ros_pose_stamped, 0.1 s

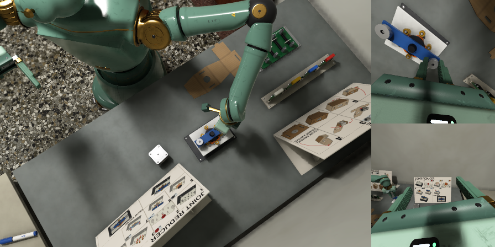R 439 -32 520, 60 79 -14, 79 -57 22, 110. L 310 517 107, 0 0 -100, -93 37 0, 25. Base. Camera 588 420 1241, -22 -4 -98, -18 98 0
right_pose: {position: {x: 0.4389, y: -0.0323, z: 0.5199}, orientation: {x: -0.637, y: -0.408, z: -0.615, w: 0.222}}
right_gripper: {position: 0.1100}
left_pose: {position: {x: 0.3097, y: 0.5169, z: 0.1071}, orientation: {x: 0.559, y: -0.829, z: 0.000, w: 0.002}}
left_gripper: {position: 0.0246}
base: {forward: 0.0000, left: 0.0000, turn_left: 0.000}

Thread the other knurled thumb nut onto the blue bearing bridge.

right_pose: {position: {x: 0.4397, y: -0.0320, z: 0.5196}, orientation: {x: -0.637, y: -0.408, z: -0.615, w: 0.222}}
left_pose: {position: {x: 0.3111, y: 0.5181, z: 0.1057}, orientation: {x: 0.492, y: -0.870, z: 0.000, w: 0.002}}
left_gripper: {position: 0.0126}
base: {forward: 0.0003, left: 0.0000, turn_left: 0.000}
